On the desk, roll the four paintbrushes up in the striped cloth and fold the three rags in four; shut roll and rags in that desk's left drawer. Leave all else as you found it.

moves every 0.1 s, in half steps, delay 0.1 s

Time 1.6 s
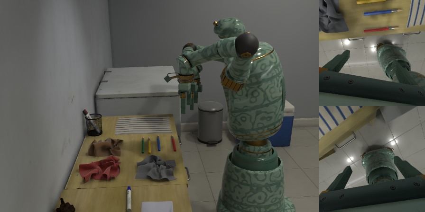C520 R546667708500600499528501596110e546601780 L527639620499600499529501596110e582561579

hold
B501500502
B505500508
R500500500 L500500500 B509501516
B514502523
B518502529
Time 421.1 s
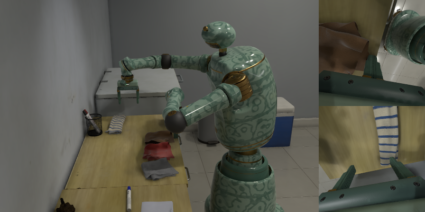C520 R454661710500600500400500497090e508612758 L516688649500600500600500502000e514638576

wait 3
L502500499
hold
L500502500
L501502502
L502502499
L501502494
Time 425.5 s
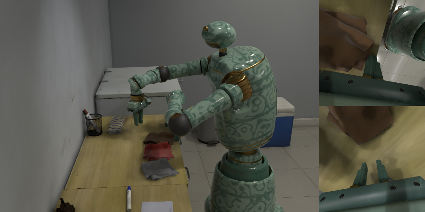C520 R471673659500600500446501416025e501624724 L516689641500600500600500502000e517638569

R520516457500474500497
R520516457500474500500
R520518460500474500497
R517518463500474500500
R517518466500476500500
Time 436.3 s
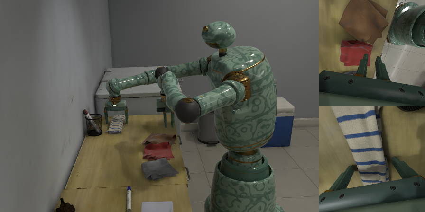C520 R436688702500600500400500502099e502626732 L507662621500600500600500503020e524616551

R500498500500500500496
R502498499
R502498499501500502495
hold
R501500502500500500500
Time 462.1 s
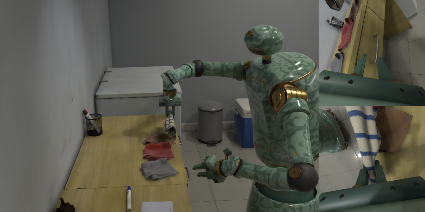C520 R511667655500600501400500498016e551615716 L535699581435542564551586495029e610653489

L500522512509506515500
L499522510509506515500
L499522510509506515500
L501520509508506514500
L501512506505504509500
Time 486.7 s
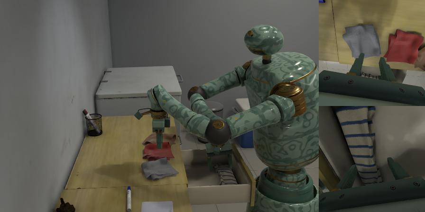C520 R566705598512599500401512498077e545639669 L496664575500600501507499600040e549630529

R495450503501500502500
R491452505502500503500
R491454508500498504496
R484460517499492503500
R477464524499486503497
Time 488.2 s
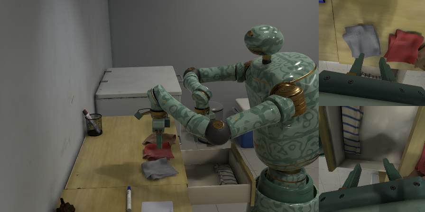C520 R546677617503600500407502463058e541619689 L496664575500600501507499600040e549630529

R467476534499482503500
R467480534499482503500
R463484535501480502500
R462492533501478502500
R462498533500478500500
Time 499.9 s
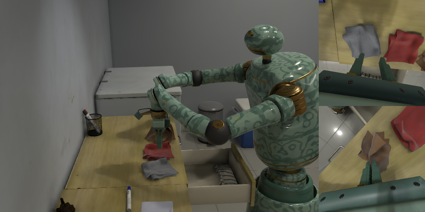C520 R499670649497600495453494412003e548626706 L496664575500600501507499600040e549630529

R506458499500518500500
R509460499500518500500
R512464500500518500500
R516472499500524500500
R523482500501532502500
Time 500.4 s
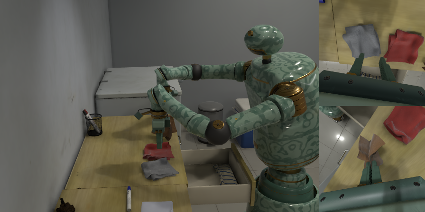C520 R502659648497600496438495422003e547618708 L496664575500600501507499600040e549630529

R527490502499536503500
R530496503499536503500
R532498502499536503500
R534498502501536502500
R534498502500536500500
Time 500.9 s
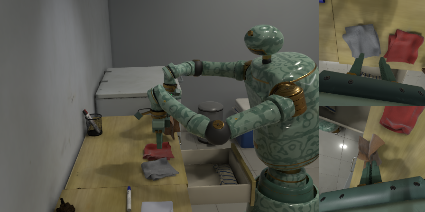C520 R509658649493600498416493446003e549613712 L496664575500600501507499600040e549630529

R533498503498538501500
R532498502499536503500
R532496502501536502500
R534498502501538502500
R534498502499536503500
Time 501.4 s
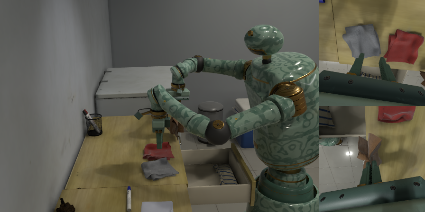C520 R518658650491600500403491478003e551608716 L496664575500600501507499600040e549630529

R533498503499536503500
R532498502500538500500
R533498501500536500500
R533498501499536503500
R533498503499536503500
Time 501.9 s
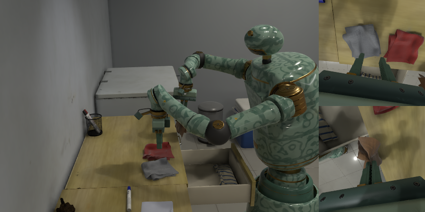C520 R527658650490599504401489513003e553603718 L496664575500600501506499600040e549630529

R533498503501536502500
R533498501501538502500
R533496501499538503500
R534498502498536501500
R533498503500536500500
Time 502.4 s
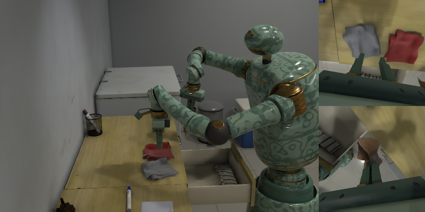C520 R536657651489599507412487546003e554597719 L496664575500600501507499600040e549630529

R530500503501536502500e501488497
R526506500499538503500
R522514501502536503500
R514524503505534504500
R508532502507534503500
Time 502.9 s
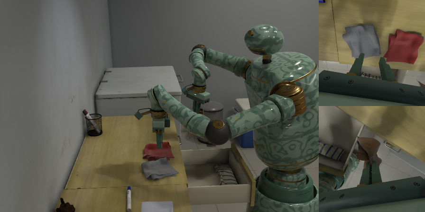C520 R542660652490599512433484573003e554594717 L496664575500600501507499600040e549630529

R504538502507534503500
R501540502507534503500
R501540502507532503500
R501542502507532503500
R501542502508534505500
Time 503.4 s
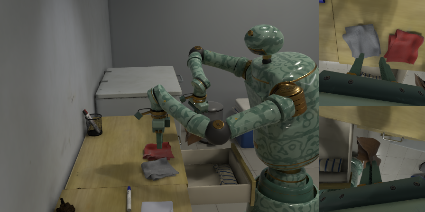C520 R543671652493597521459478589003e550595711 L496664575500600501507499600040e549630529

R501540502508534505500
R501540502508534505500
R501540502507534503500
R501540502507532503500
R501530502505524504500
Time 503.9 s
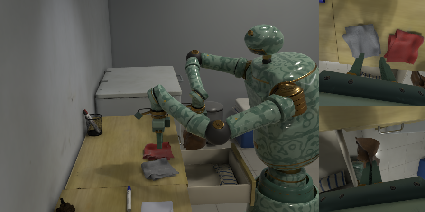C520 R543683653498595530490470595003e546598703 L496664575500600501507499600040e549630529

R501512502
hold
hold
hold
hold
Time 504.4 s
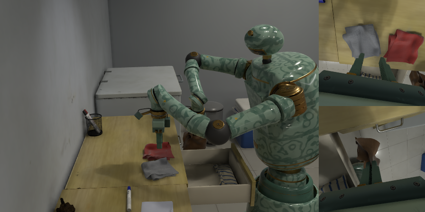C520 R543685653499595531498469595003e545600701 L496664575500600501507499600040e549630529

hold
hold
hold
hold
hold
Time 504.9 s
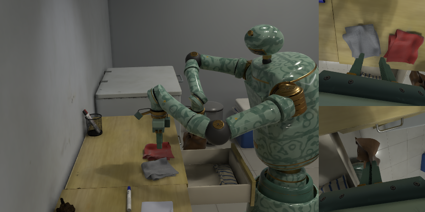C520 R543685653499595531498469595003e545600701 L496664575500600501507499600040e549630529

hold
R501500497
R502504480
R500508462502500499500
R499510453
R499510453503500501500e486514450
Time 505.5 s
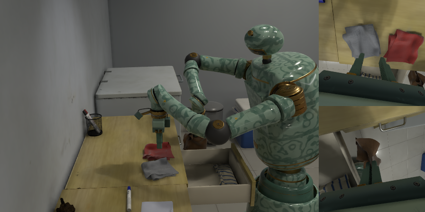C520 R543687649499595532497468595003e543601696 L496664575500600501507499600040e549630529

R500510455
R499510456503500501500
R499510456
R500514458
R499518461501500502500
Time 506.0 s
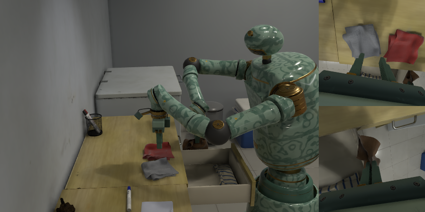C520 R543690637500594534497466594003e540604682 L496664575500600501507499600040e549630529

R497520462503500501500
R499524463
R500526465503500501500
R498526466
R498526466501500502500
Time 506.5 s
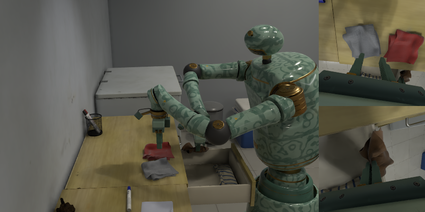C520 R542696626500593536497464593003e540610670 L496664575500600501506499600040e549630529

R499526468501500502500
R500526469
R499526472
R499526475500500500500
R499528475
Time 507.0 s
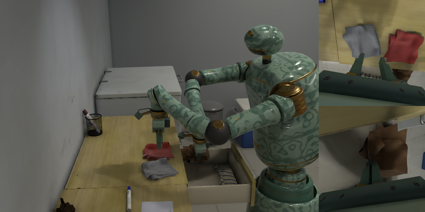C520 R542703617499593537497463593003e541616660 L496664575500600501507499600040e549630529

R500528477
R501528478
R501528478
R501528478e512534481
R499526479e512540485
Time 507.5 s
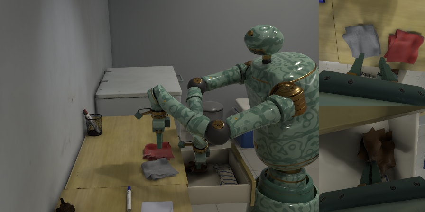C520 R542711611500593538497462593003e544624653 L496664575500600501507499600040e549630529

R499516487e509526492
Re503510498
hold
R503500501
hold
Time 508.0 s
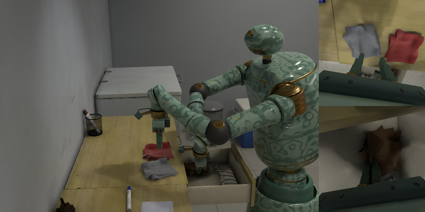C520 R542715608499593537497463593003e546629651 L496664575500600501506499600040e549630529

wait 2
R501500494
R500500488
R501500486
R502502487500500500510e505512492
R502502492498500501505e503512501
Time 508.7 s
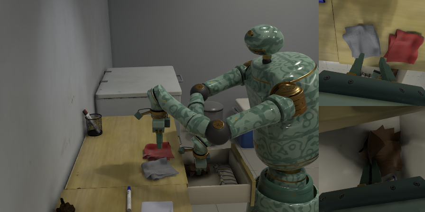C520 R542716606499593537497463593003e547630649 L496664575500600501507499600040e549630529

R501500494494500501506
R500498496493500500500
R500500496493500500503
R502502492488500500500
R503502489484500501503
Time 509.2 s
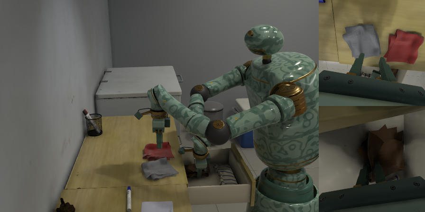C520 R542716604499594533497467594015e546632651 L496664575500600501507499600040e549630529

R502500487484502501500
R502500487484500501500
R500502488483500499500
R502502487483500499503
R502500487486500499500
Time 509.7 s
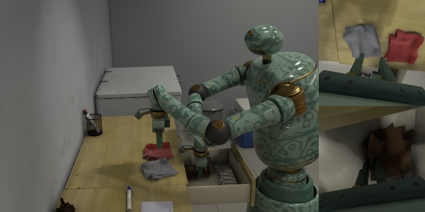C520 R542716601500598518498482598018e545633657 L496664575500600501507499600040e549630529

R502498485487500501500
R501500486487500501500
R501500486488500500500
R501500486488500500500
R502496485488500500503
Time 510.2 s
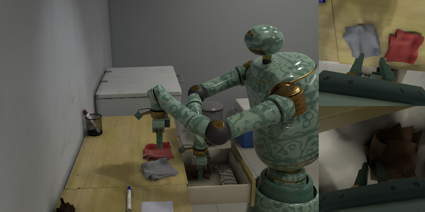C520 R542717597500600506498494600021e545635661 L496664575500600501507499600040e549630529

R503478489493500500500
R501460494497500499504
R500452496
R501454497
R502472499
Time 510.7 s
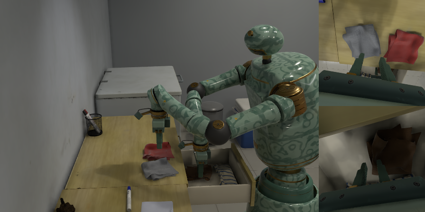C520 R542710594500600500498500600026e543631663 L496664575500600501507499600040e549630529

R500490500
hold
hold
R502474503500496500500 L498502501500494500500
R504448507500494500503 L496508500500490500500
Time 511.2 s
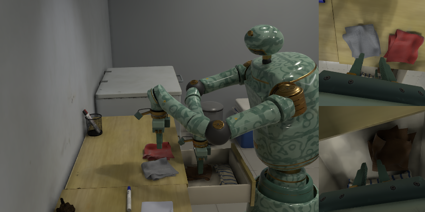C520 R542706594500600500498500600026e543629663 L496664575500600501507499600040e549630529

R504438507500492500500 L496510500498488501500
R505438509500492500504 L495510503498488501500
R504442514500492500500 L495510503499488498500
R504448521500492500500 L496510500499488498500
R506456532500488500500 L494510501498486501500
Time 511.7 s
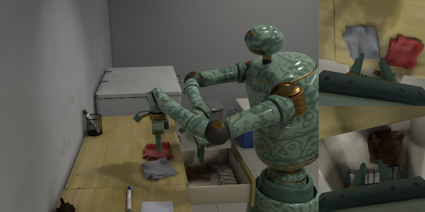C520 R543691597500600500491500600030e540618667 L495667576501600500496500600040e548630531

R508464544502482499500 L494510501498486501500
R510470555502480499500 L496508500498488501500
R508476559500480500503 L496508500500488500500
R509478560502480499500 L494510501500488500500
R510476562502480499500 L494510501498488501500
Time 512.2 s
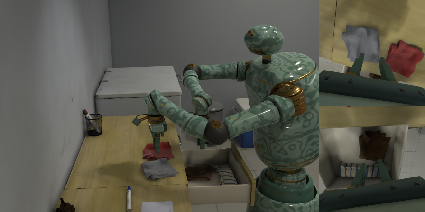C520 R544681609499600500475500597033e540612680 L493670576501600499483501599040e548631532

R509476560501480497500e511494564 L496510500498488501500
R507476561501478497500 L497510502499488498500
R508478563500478500500 L495510503499486498500
R510478562500480500503 L496510500498488501500
R510476562502480499500 L497510499498492501500
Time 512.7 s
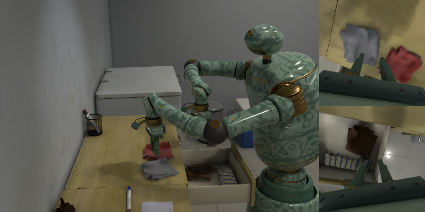C520 R546675626500600500456500590033e543609698 L491673576502600498471503596040e547631535

R509476560502480499500 L500512500500494500500
R509476560502480499500 L501512502500494500500
R510476562502480499500 L500512500500494500500
R510476562500480500500 L500512500498494501500
R509478560500480500503 L500514500498494501500
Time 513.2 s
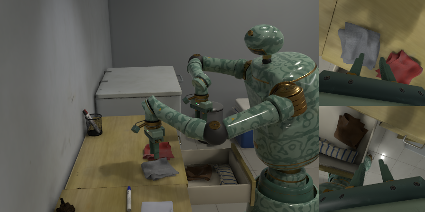C520 R548669643500600500440500580036e551606715 L491676576502600497465503594040e548633536

R509478560502480499500 L503514501500494500500
R509476560502480499503e545502554 L502512499499494498500
R510476562502480499500 L502512499
R509480556502480499500 L501512502500496500500
R505486535
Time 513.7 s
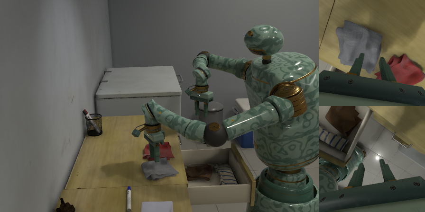C520 R550663660500600500425500567040e564605732 L491681576502600496460505592040e548635536

hold
R500498500500500500500
hold
hold
L497506502
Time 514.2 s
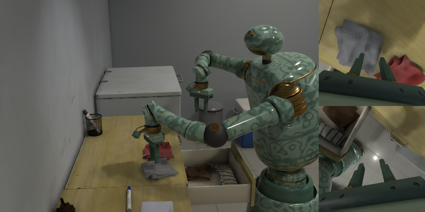C520 R551661664500600500422500562040e568605735 L491682576502600496459504591040e548635536

R502500499 L491514505
L494516506
L499512503
L500510500
L500510500
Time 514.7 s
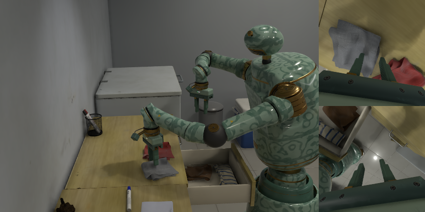C520 R551661664500600500422500563040e568605735 L489685577503600496459504591040e548637539

L500510500
L502508499
L502504499
hold
hold
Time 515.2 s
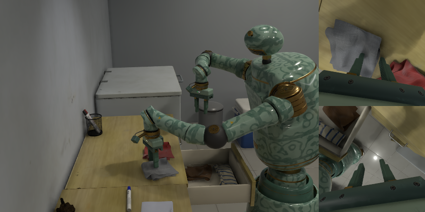C520 R551661664500600500422500563040e568605735 L489687577502600496459504591040e548638539

L500502500
L500504500
L503504501
L503504501
L502504499
